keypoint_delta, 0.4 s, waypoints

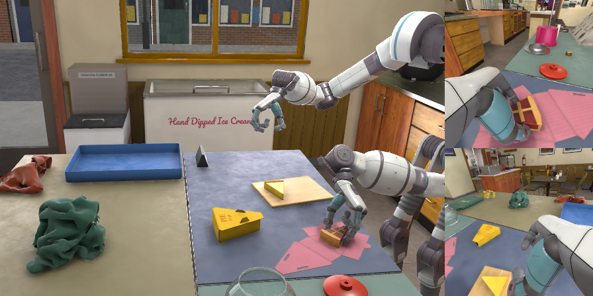R 195 502 1490, 17 82 -54, -95 -1 -31, 25, tips 24 27 133, 25 90 135, 9 54 93. L 380 697 1100, -41 85 -35, -65 0 76, 30, tips 22 -23 153, 22 -91 154, 9 -56 78. Base. Camera 722, 1 36 93, 100 -3 0

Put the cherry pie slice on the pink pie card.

R500500500504501500495501498t500499501i500500500m500500500 L500501500496499505505499495t500505500i500495500m500501501 B500500500
